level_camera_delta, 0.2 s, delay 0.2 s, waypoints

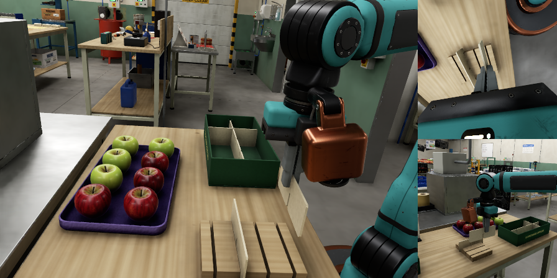R 152 243 439, 0 100 0, 100 0 -1, 2. Camera 1238, 3 39 92, 100 -8 0

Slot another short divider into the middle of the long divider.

R490480580500539500498
